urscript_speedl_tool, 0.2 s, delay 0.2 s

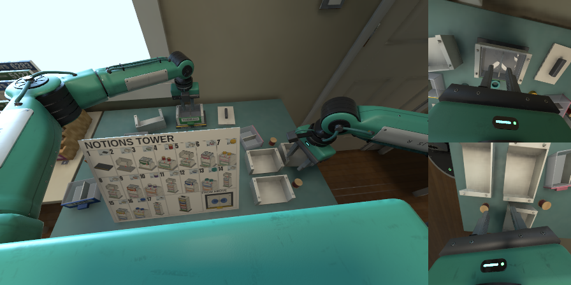R 283 478 267, -7 100 -3, -36 0 93, 49. L -119 496 556, -2 100 8, 99 1 11, 28. Base. Head -6 54. Camera 587, 0 81 58, 100 0 0

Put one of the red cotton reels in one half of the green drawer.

speedl(in_tool([-0.013, -0.079, 0.073, 0.06, 0.18, -0.21]), a=5) # right
rq_move(142) # right
speedl(in_tool([-0.098, -0.246, -0.047, 0.05, -0.11, -0.27]), a=5) # left
rq_move(185) # left
set_base([0.000, 0.000, 0.00])
set_head([0.00, 0.00])
